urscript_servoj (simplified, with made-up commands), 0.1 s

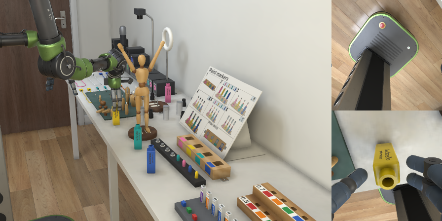R joints -32 6 82 29 -64 126, 447 56 91, -1 -5 -100, -20 -98 5, 46, tips 0 -32 146, 12 31 146, -12 31 146. L joints -2 -43 132 34 -67 119, 235 160 169, 0 0 -100, 57 -82 0, 126, tips 0 75 145, 12 -74 147, -12 -74 147. Torso joints 754. Base. Camera -174 -1576 697, 45 83 -34, 88 -47 1
right: servoj([-0.5517, 0.1012, 1.4359, 0.5122, -1.1182, 2.1930])
right: rq_move(163)
right: set_thumb([0.000, -0.032, 0.146])
right: set_index([0.012, 0.031, 0.146])
right: set_middle([-0.012, 0.031, 0.146])
left: servoj([-0.0318, -0.7462, 2.3031, 0.5926, -1.1665, 2.0827])
left: rq_move(0)
left: set_thumb([0.000, 0.075, 0.145])
left: set_index([0.012, -0.074, 0.147])
left: set_middle([-0.012, -0.074, 0.147])
set_torso([0.754])
set_base([0.000, 0.000, 0.0000])

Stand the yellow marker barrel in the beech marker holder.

right: servoj([-0.5538, 0.1067, 1.3951, 0.5203, -1.0856, 2.1749])
right: rq_move(162)
